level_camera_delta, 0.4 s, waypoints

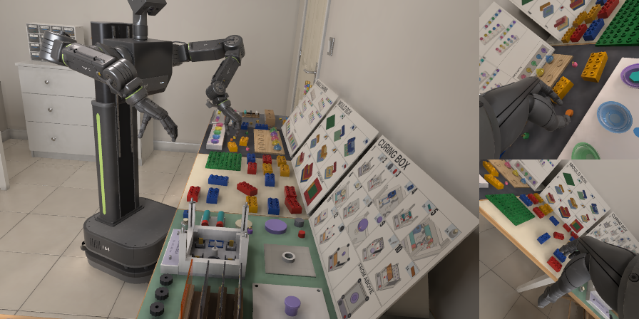R -219 348 1033, 0 100 0, 100 0 6, 81, tips 13 -10 103, 18 89 104, 3 90 105, -11 90 102, -24 88 86. L 5 484 1540, 0 100 0, -93 0 36, 12, tips 12 -22 104, 13 -56 105, 5 -36 62, -8 -34 55, -18 -33 50. Base. Camera 515, 3 36 93, 100 -8 0

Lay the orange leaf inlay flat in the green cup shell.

R500500500t500500500 L500520500500500500501t500500500i499500500m500500500r500500500l500500500 B500500500
